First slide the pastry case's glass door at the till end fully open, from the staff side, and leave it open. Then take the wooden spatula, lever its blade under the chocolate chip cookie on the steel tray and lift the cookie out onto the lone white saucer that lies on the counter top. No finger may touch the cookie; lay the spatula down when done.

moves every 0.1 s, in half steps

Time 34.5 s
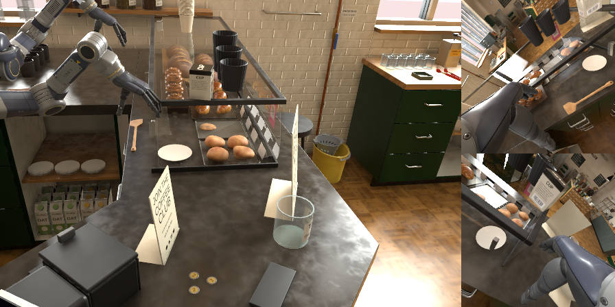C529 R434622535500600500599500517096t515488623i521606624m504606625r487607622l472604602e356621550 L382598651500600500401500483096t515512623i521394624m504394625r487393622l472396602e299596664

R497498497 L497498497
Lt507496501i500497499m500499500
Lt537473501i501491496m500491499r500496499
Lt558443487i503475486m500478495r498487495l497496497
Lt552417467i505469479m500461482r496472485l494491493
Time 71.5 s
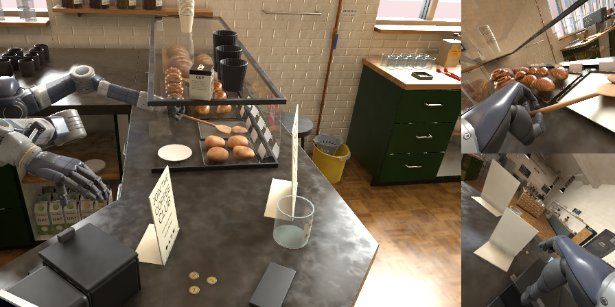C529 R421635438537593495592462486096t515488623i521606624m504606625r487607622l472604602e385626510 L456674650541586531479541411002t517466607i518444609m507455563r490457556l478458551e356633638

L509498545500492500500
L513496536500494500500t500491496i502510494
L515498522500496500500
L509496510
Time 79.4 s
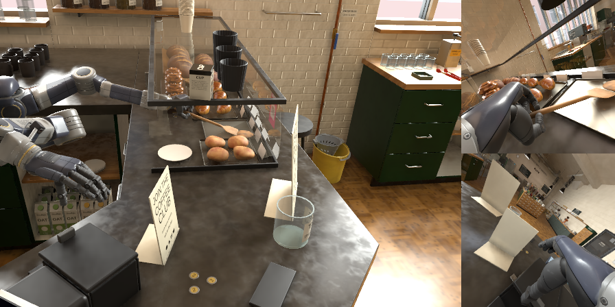C529 R421635438537593495592462486096t515488623i521606624m504606625r487607622l472604602e386626510 L466669644547583529468547418002t517467608i519445609m507455563r490457556l478458550e359633634

hold
hold
L505496493507502494500
L506492492515506496500
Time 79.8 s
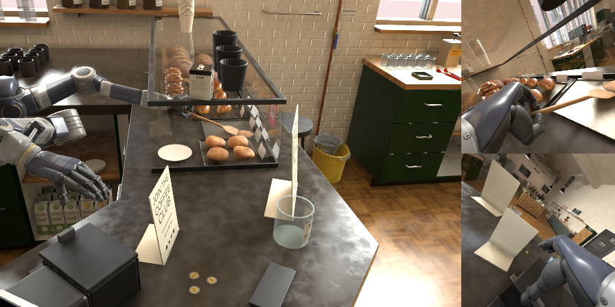C529 R421635438537593495592462486096t515488623i521606624m504606625r487607622l472604602e386626510 L466668644547583531467549419002t517467608i519445609m507455563r490457556l478458550e359633634

L506490492519506495500
L505490493519506495500
L503492493519508495500
L505490493522508494500e502494494
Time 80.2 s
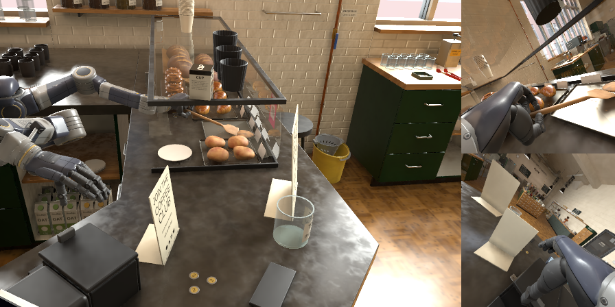C529 R421635438537593495592462486096t515488623i521606624m504606625r487607622l472604602e386626510 L467666644550577540464561429002t517467608i518445609m507455563r490457556l478458550e359633634

L505490493522508494500e503492493
L506490492519508495500
L505490493519508495500
L504490491519508495500
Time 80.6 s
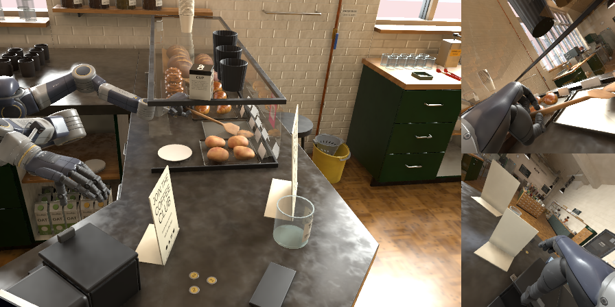C529 R421635438537593495592462486096t515488623i521606624m504606625r487607622l472604602e386626510 L467664643553569549461572442002t517467608i518445609m507455563r490457556l478458550e359631634

L503492493518508494500
L503494493513506495500
L502496494506504496500
L502496494502502496500
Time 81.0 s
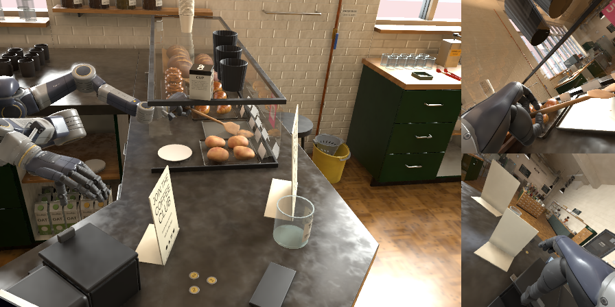C529 R421635438537593495592462486096t515488623i521606624m504606625r487607622l472604602e386626510 L467663643555563554460577451002t517467608i518445609m507455563r490457556l478458550e359631634

hold
hold
L500496480504494495500
L498494464509488495500
